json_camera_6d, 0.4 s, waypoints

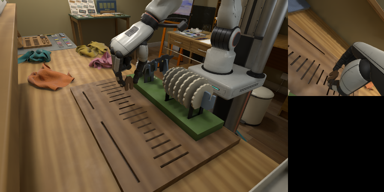R -56 -55 624, -9 81 59, -85 24 -47, 15, tips 21 39 177, 22 88 178, 9 63 93, -14 58 83, -30 58 74. Camera 405, 3 -85 -52
{"arm": {"position": [-0.056, -0.055, 0.624], "rotation": [0.518, 0.540, -0.663, -0.851, 0.245, -0.465], "gripper": 0.015, "thumb": [0.021, 0.039, 0.177], "index": [0.022, 0.088, 0.178], "middle": [0.009, 0.063, 0.093], "ring": [-0.014, 0.058, 0.083], "little": [-0.030, 0.058, 0.074]}}

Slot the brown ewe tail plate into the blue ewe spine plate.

{"arm": {"position": [0.010, -0.083, 0.567], "rotation": [0.521, 0.535, -0.666, -0.850, 0.248, -0.465], "gripper": 0.001, "thumb": [0.023, 0.060, 0.171], "index": [0.025, 0.070, 0.172], "middle": [0.009, 0.064, 0.089], "ring": [-0.014, 0.059, 0.080], "little": [-0.031, 0.060, 0.072]}}
